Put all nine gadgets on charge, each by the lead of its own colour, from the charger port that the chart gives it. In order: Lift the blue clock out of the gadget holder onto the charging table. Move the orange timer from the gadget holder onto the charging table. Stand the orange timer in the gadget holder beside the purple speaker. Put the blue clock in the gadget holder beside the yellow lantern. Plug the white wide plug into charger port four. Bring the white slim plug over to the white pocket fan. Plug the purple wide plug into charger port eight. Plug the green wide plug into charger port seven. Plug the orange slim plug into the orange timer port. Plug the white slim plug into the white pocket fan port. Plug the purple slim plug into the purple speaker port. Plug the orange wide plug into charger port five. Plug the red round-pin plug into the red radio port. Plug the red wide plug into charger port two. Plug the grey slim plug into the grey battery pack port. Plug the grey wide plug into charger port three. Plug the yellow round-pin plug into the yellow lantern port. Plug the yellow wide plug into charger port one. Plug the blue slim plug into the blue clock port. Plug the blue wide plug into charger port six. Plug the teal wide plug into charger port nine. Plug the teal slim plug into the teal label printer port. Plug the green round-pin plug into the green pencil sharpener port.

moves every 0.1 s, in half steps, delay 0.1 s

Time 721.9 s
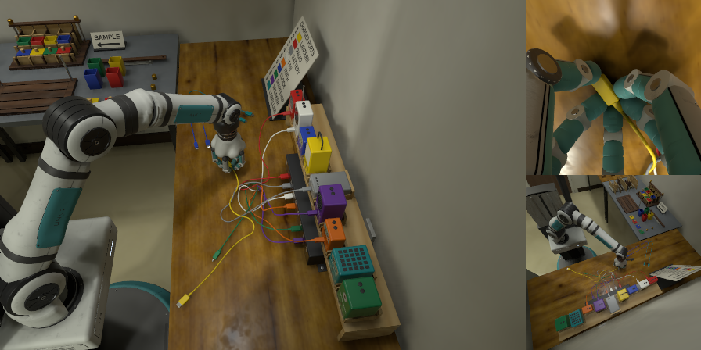C552 R475721440498600504544504411023t500469646i513496646m508511646r491511646l487497646e417612368

R500496496m497496498l505501498
R500492494t500503499
R500490494i496501499r502498499
R500490494t500503499
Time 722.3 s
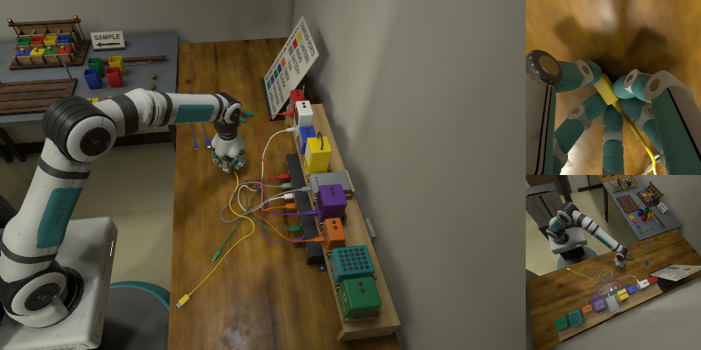C552 R475720439498600503544504410021t500471646i513496646m508510646r492511645l488496647e416612368

R500488494i496501498
R500488492
R500488492i496501498m497497498r502498499l505501497
R500492496
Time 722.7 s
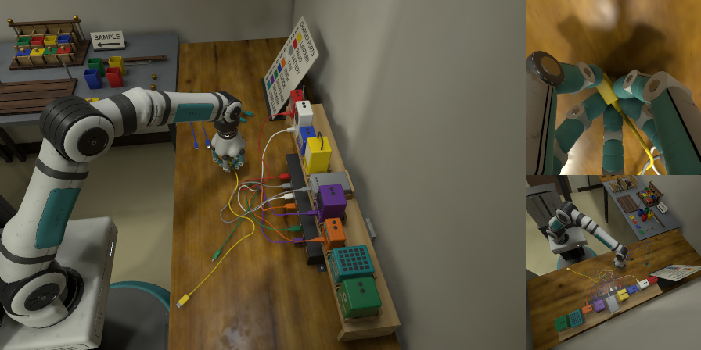C552 R475718438498600503544503410019t500472646i513496646m508510646r492510645l487496647e416611366

Rt500501500
hold
hold
R498496498t500502499i494502497m496496498r502497498l507502497
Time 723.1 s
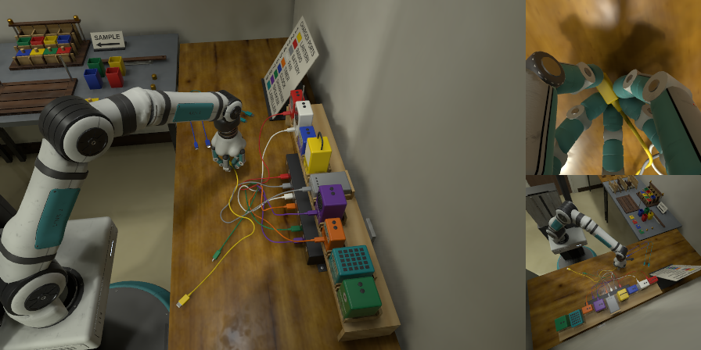C552 R475718438498600503544503410019t500472646i513496646m508510646r492510645l488496646e416611367

R498494498t500503499r503497498
R498494498i493502497m496495497
R500494498r503497498l508503496
hold
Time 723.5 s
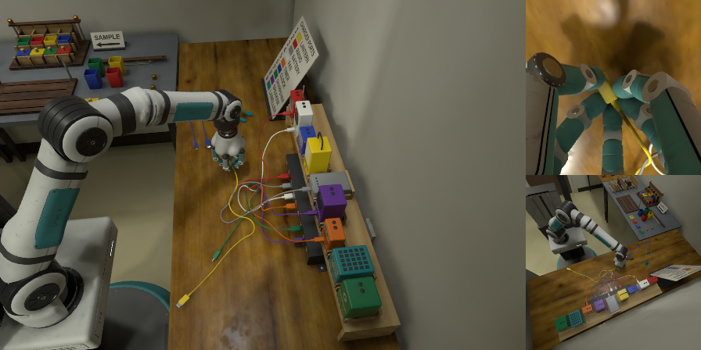C552 R475717438498600503544503410016t500475645i512496647m507509646r492509645l488496647e416611366

Rt500501500
Rm496495497r503497498
Ri493502496r504496498l509503496
Rr503497498l508503496
R498496498i494502497m497496498r503498499
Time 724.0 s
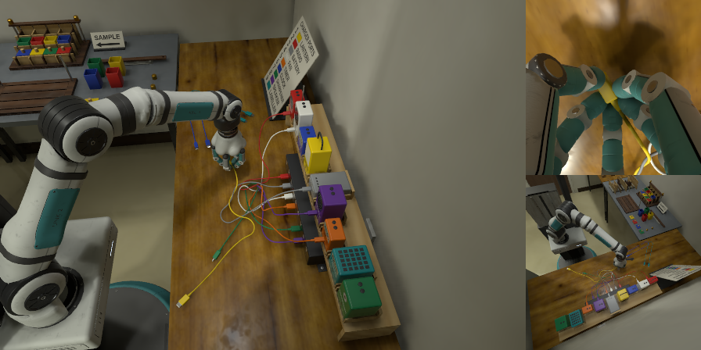C552 R475717438498600503544503410016t500475645i512496647m507508646r493509645l488496647e416611366

R498494498m497497498r502498499l507503496
R498494498i495502497
R498494498t500499500i495502498m497497498r502499499l506502497
Ri496502498m498498499
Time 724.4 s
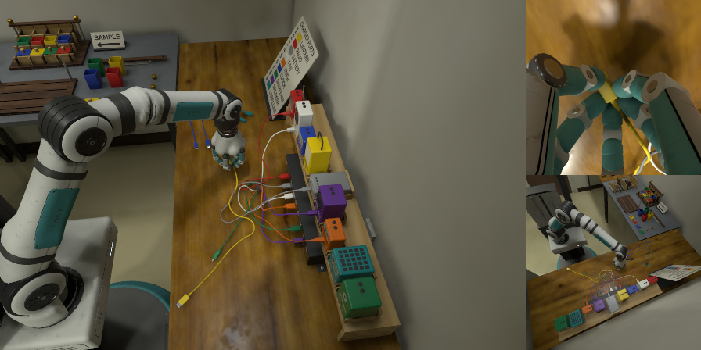C552 R475716438498600503544503410016t500475645i512496647m507509646r492509646l488496647e416610366

Rl505502497
hold
Rt500500501r501499500
Rt500501500i494502497m497496498r503498499l507503497
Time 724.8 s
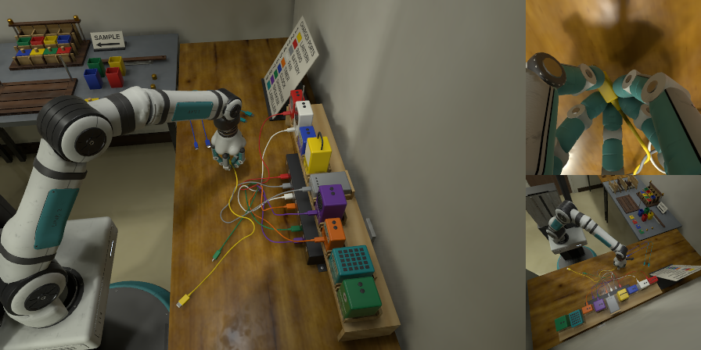C552 R475716438498600503544503410017t500474645i513496647m507509646r492509646l488496647e416610366

R498496498t500504499i490503494m494493495r505494496l511504494
R498494498t500505498i488504494m493491494r507492495l513505493
Rt500505498i488504493m493491494r506492495l513505492
R500494498r506493495
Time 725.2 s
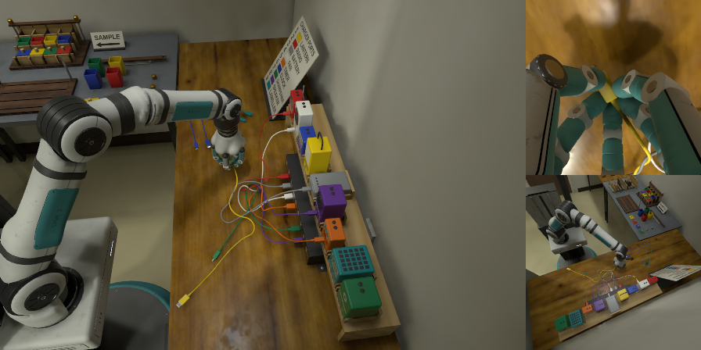C552 R475716438498600503544503410014t500476645i512496647m507508646r493508645l488496647e415610366

Ri488504493m493492494l513505492
Rt500505498
hold
hold
R502488496510506502500i487505493m493491494r506492495l515505492
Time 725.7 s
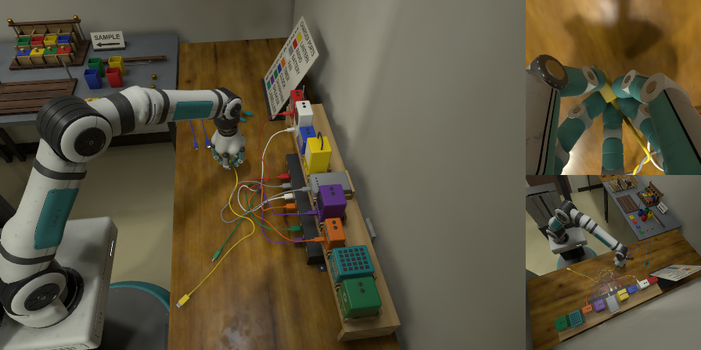C552 R475715438498600503544503410013t500476645i512496647m506507646r494508645l488496647e415610366

R506478492520512505500t500506497i486505492m492491493r506492494l515505491
R510470488532516509500
R512466486540522509500m492491493
R514466486544526507500
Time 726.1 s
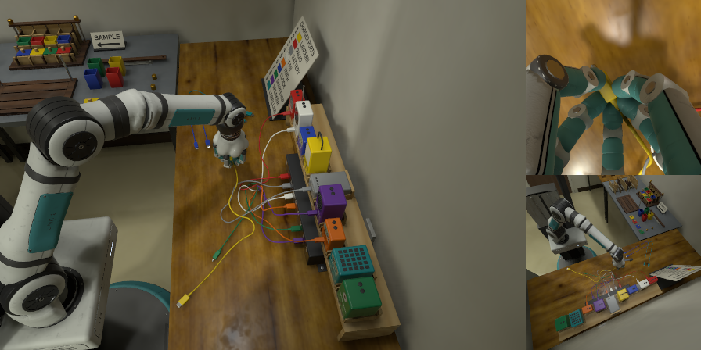C552 R478710437495597525532525409013t500476645i512496647m506507646r494507645l488496648e414605357

R512468486544528505500
R512470486540530503500
R512470486538534499500
R514472486536536497500
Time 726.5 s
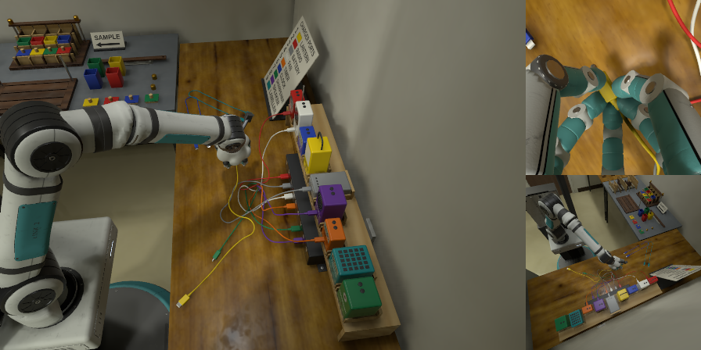C552 R481703435502584554511553416013t500476645i512496647m506507646r494507645l488496648e410599347

R514472484534538495500
R516474484528542493500
R518476484524544493500
R518478484518546492500
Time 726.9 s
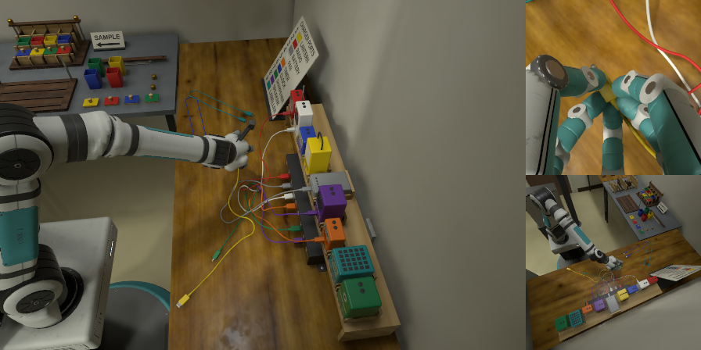C552 R486697433525570567490570430013t500476645i512496647m506507645r494508645l488496648e403595341

R520480483514546492500
R522482481508548496500
R526484481504550502500
R530486481502552504500
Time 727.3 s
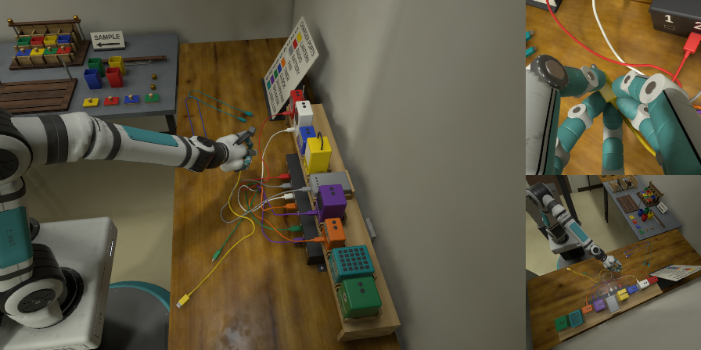C552 R492694429549565557468575442013t500476645i512496647m506507645r494508645l488496648e398593339

R530488481502552502500
R532490481502552502500
R536490481504552502500
R538494481502550508500
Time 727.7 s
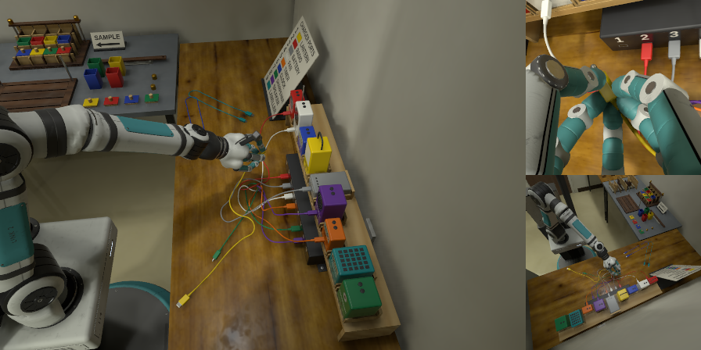C552 R500692424566566536447575461013t500476645i512496647m506507645r494508645l488496648e398594342

R540494481500548514500
R542498481502548518500
R546502481503544522500
R544506481502530518500
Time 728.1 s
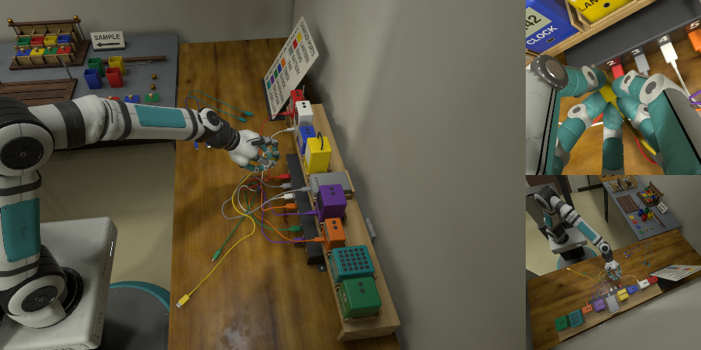C552 R511693419564576511425565486012t500476645i512495647m506507645r494508645l488496648e404597348

R540508485502516510500
R524504491
hold
hold
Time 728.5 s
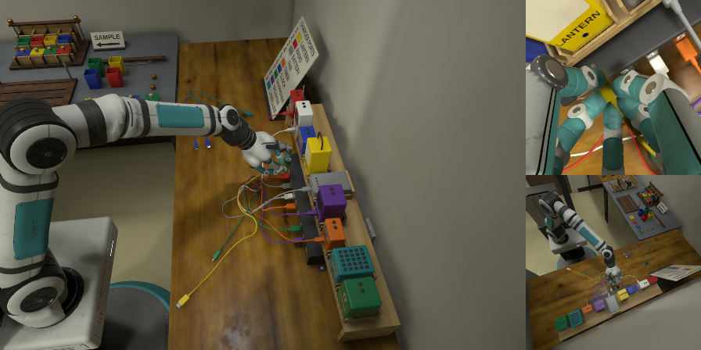C552 R515695417562578509423563490013t500476645i512495647m506507645r494508645l488496648e409600350

hold
R512504498
R526510501500502500500
R530514501
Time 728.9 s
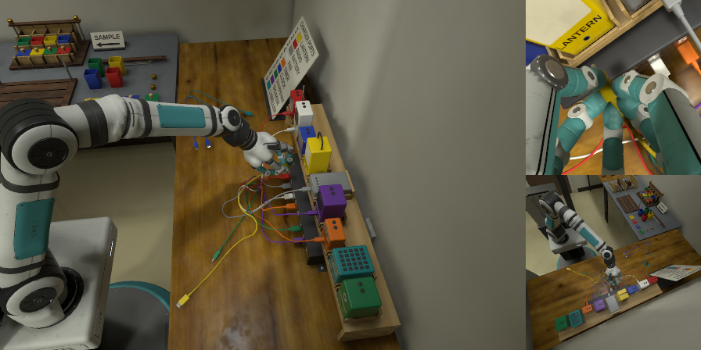C552 R518696417562578508423563490013t500476645i512495647m506507645r494508645l488496648e411601352

R526512501
R514506498
R504500498
hold
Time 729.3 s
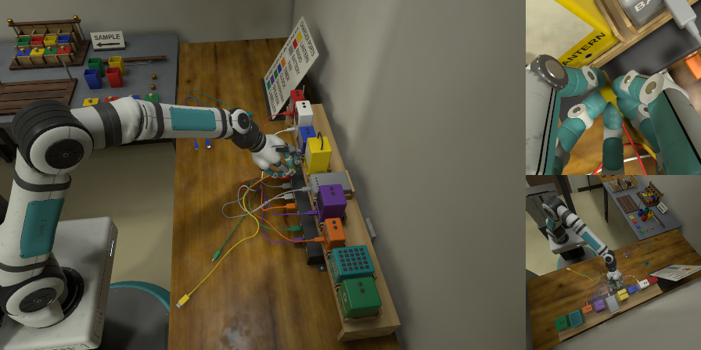C552 R522698418562578508423563490013t500476645i512496647m506507645r494508645l488496648e414603353

hold
R506500498
R514502498500498498500
R512504498
R504504500
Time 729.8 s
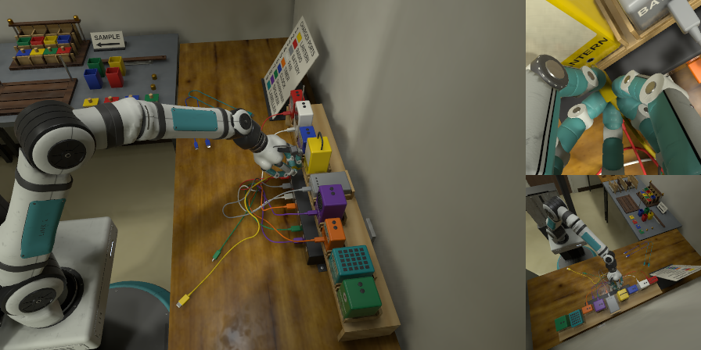C552 R524699418563577509423563489012t500476645i512496647m506507645r494507645l488496648e415604354

R500502502500500500500
R500502502
R500502500
R500502500
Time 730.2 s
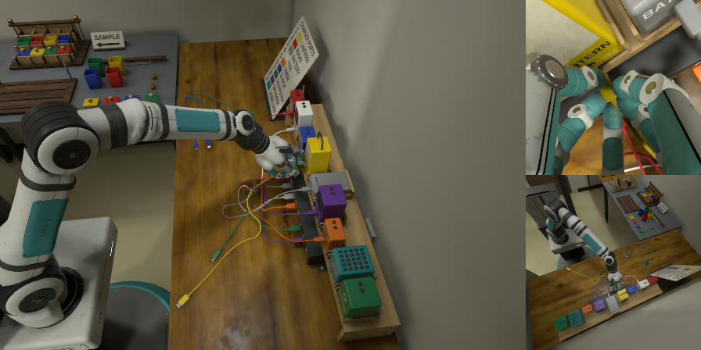C552 R525700419563577509423563489012t500476645i512496647m506507645r494507645l488496648e416604355

hold
hold
R500498498
R502498498
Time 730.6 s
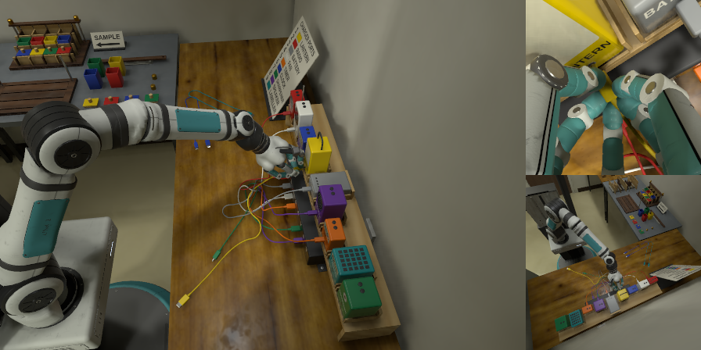C552 R525700419563577509423563489012t500476645i512496647m505507645r494507645l488496648e416605355

R502496498
R502496498
hold
hold
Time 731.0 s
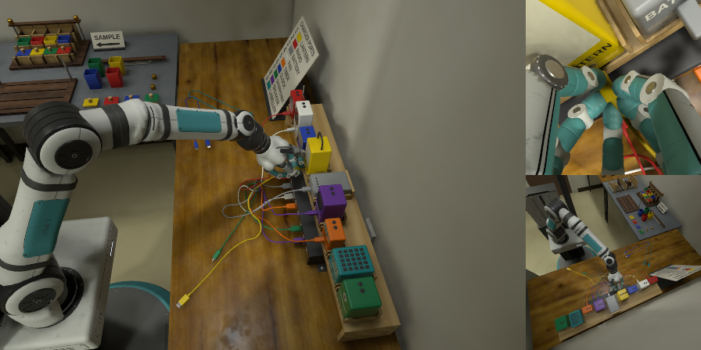C552 R525700419563577509423563489012t500476645i512496647m505507645r494508645l488496648e416605355

R502496498
hold
R504496498
R504494498
R504492498
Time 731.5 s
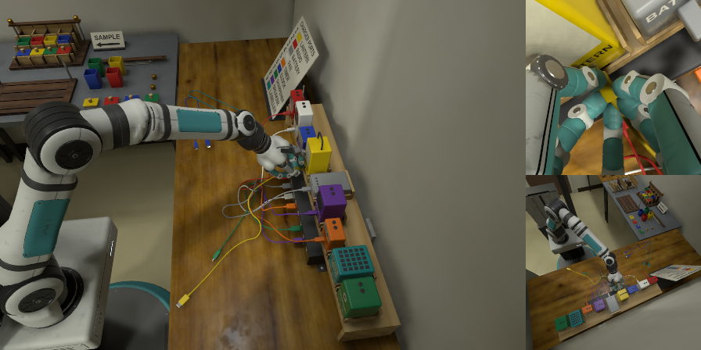C552 R526700419563578509423563489012t500477645i512496647m505508645r494508645l488496648e416605355

hold
R504490500
R504490500
hold
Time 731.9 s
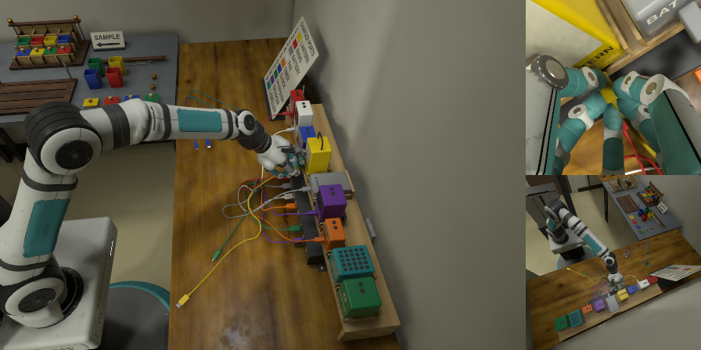C552 R526699419562578508423563489011t500479644i512497647m505508646r494508645l488496648e416605355

Rt500501500
hold
hold
R504494498500500502500r507491494
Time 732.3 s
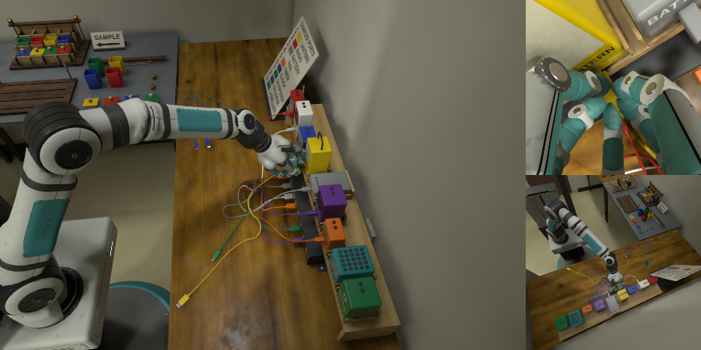C552 R526699419562578508423563489009t500482643i512496647m505508645r494508645l488496648e416605355

R504492498500500506500m493490494
R504492498500500506500l516505491
R504492500500500506500t500501500
R504492500500500506500
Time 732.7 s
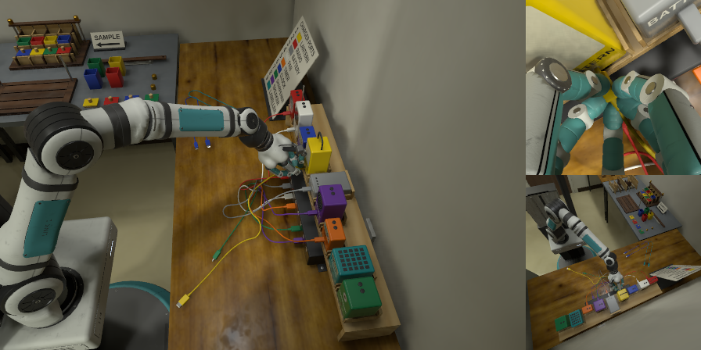C552 R526698419559580508420559489009t500481643i512496647m505507646r494508645l488496648e417605355

R506492500500500504500i486505492
R508494498500500502500i485505492
R508496498
R508496498
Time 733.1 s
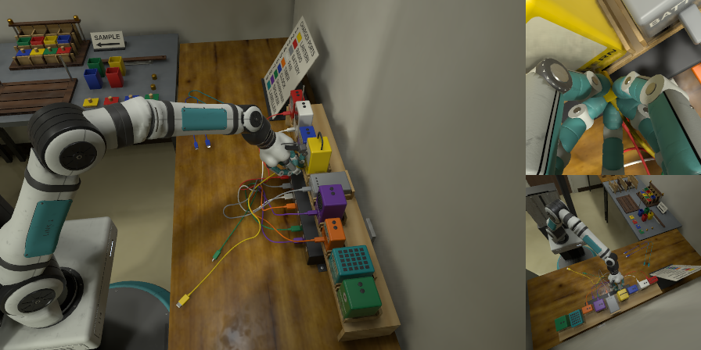C552 R526698419556583507418557489009t500482643i512497647m505507646r494508645l488496648e418606355

Rt500501500m492490493
hold
Rl517505491
Ri485504491m492489493r507490494
R506496498500500494500l517505490
R506496498502500490500
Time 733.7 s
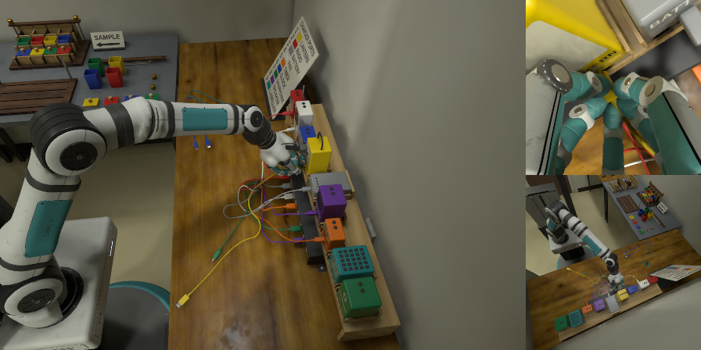C552 R526698419557582507419558489009t500482643i511497648m505507646r494508646l488497649e418606355

R506496500502500488500t500501499i484504491r508490493l518505490
R506496500502500486500
R508496500502500486500t500501500
R510496500502500488500
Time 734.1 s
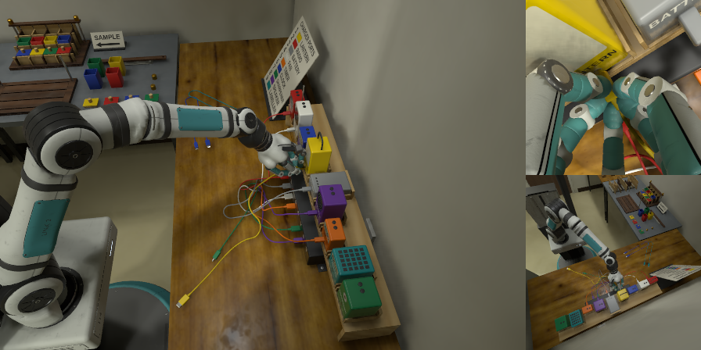C552 R526698419564577508424564490008t500483643i511497648m505507646r494508646l488497649e416605355

R512496500502498492500
R512496500502498494500m492488492r508489493
R512494500502500494500
hold
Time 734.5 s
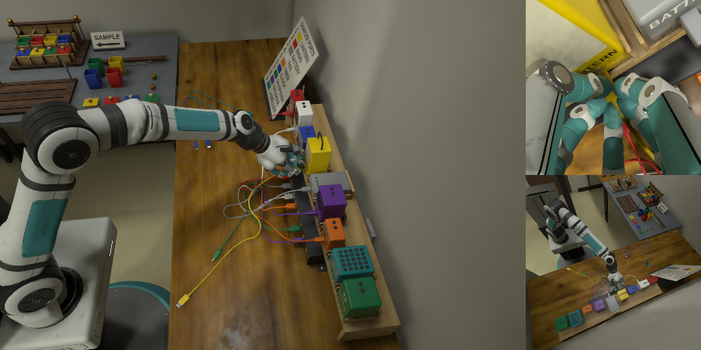C552 R526698419566574509426567490008t500484643i512497648m505507646r494508646l488497649e416604355

Rt500501500l518505489
Rm491488492
Ri483505490
Rr508489493l518506489
Rl519506489
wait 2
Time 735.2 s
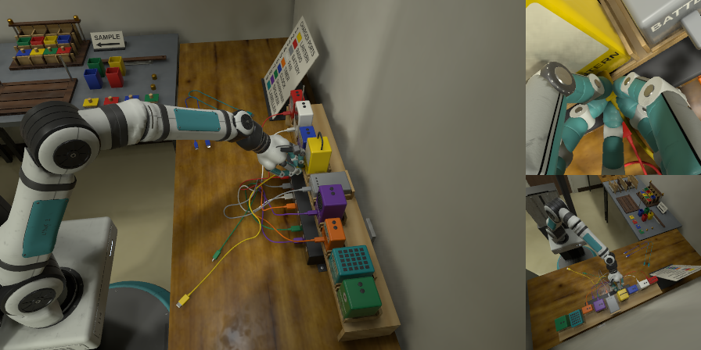C552 R527698419567574509427567490006t500485643i512497649m506507647r494507646l489496649e416605355

Ri482505490l519506489
Rt500501500
hold
Rl520506490
Rm490488492
Rm490487492r508488492l521507490
Rl521507490
Ri481505489m490487492r509488492
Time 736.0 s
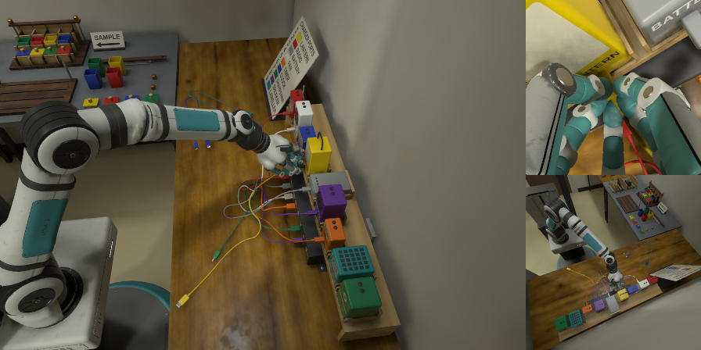C552 R526698419567574509427567490006t500486643i512497649m506507648r495507646l489497651e416604355

Rm489486492l521507489
Rt500501500l522507489
Ri480506489
Ri480506490m489485492
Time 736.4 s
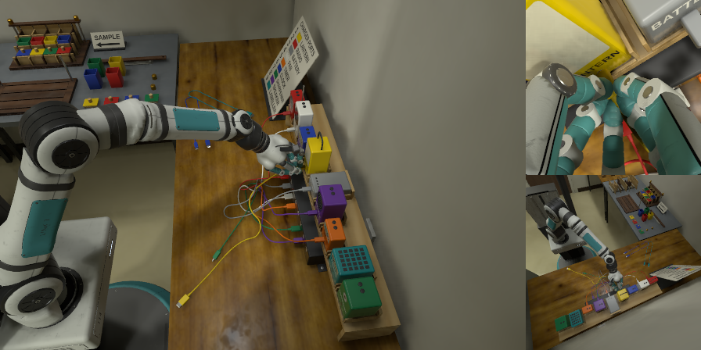C552 R526698419567574509427567490005t500486643i512497649m505506649r495507647l489497652e416604355

Ri479506490m488485491r509487491l523507488
Rt500501499i478506490m488484491
hold
Rt500501500m488484490
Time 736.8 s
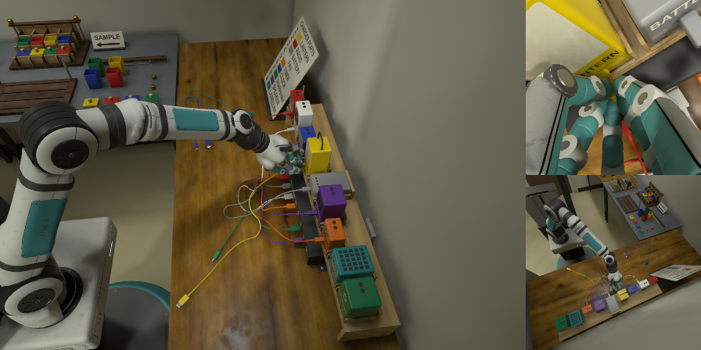C552 R526697419567574509427567490004t500487642i511497651m505507651r494507647l488497652e416604355

hold
Ri479506489
R514500500t500505497i471508483m484477484r515482485l532509481
R516500500t500506496i468509481m483475482r516480484l534510479
Ri468509481r516480484l535510479
Rm483475482r517480484
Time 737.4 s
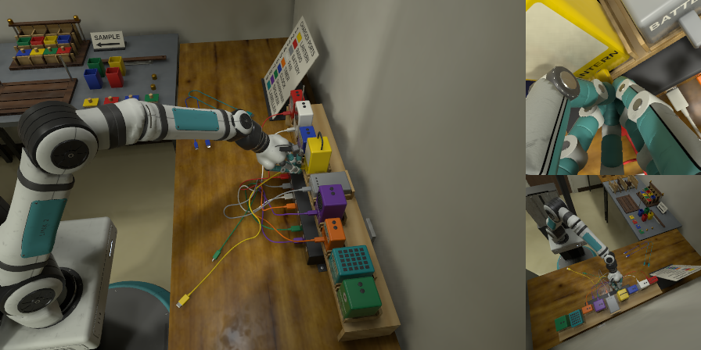C552 R526697419567574509427567490000t500492640i510498652m504506651r493505648l488497652e416604355

R502500498500500500500
Rt500501500l534510479
R506502498l534512479
hold
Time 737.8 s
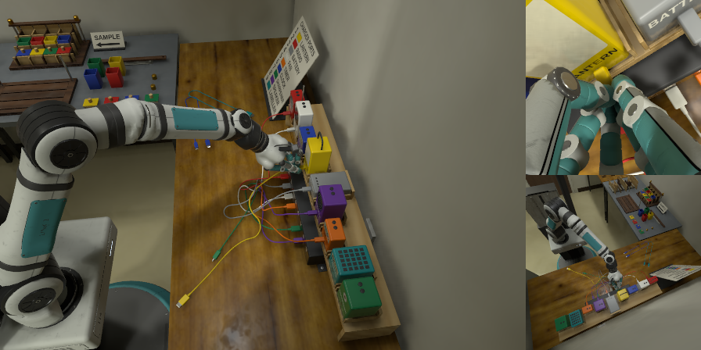C552 R526698419566574509426567490000t500492640i511496652m505503650r494503647l489495652e415604354

Rt500502499i467511480
Rr517482485
R508500498
R518502500
R528502501502500498500m481478482
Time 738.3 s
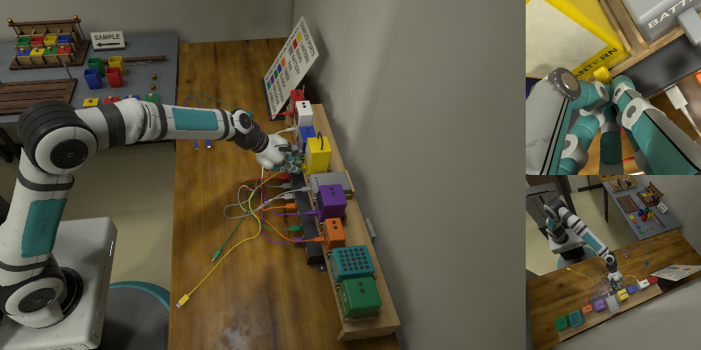C552 R526698419566574509426567490000t500492640i511497652m505503650r494503648l489495652e415604355

R530502501t500502499
Rr517481484
Ri467509480
Rr517480483
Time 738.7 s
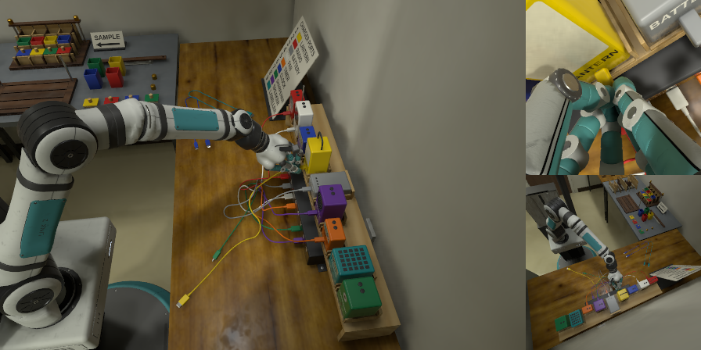C552 R526697419566574509426567490000t500493640i511498652m505505651r494504649l489497652e416605355

hold
hold
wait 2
R516502500
R508502498
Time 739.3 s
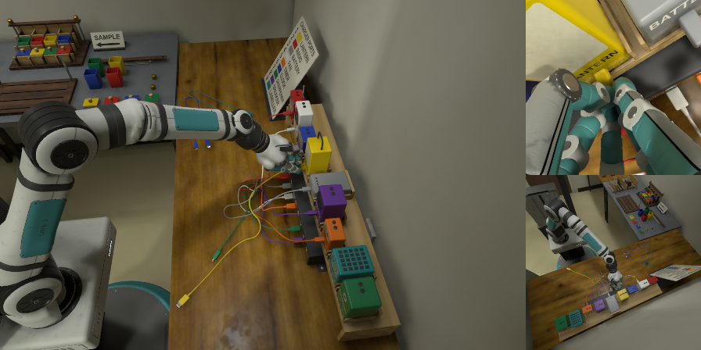C552 R526698419566574509426567490000t500493640i511498652m505505650r494504649l489497652e416604355

R506504498
R506502498
R504502498500500498500
Rr517481484
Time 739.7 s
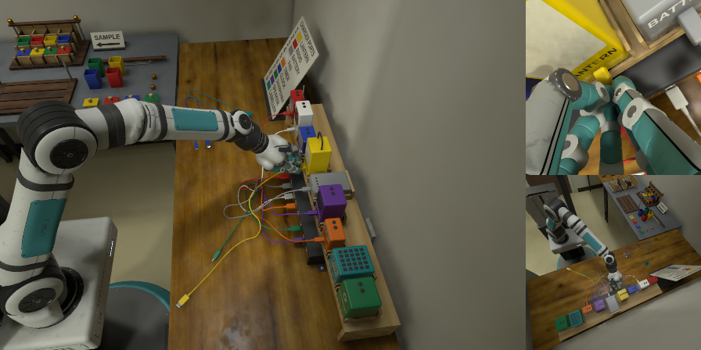C552 R525698419567574509427568490000t500493640i511497652m505504650r494503648l489496652e415604354

hold
hold
Rt500502499
R504500498
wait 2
R506500498
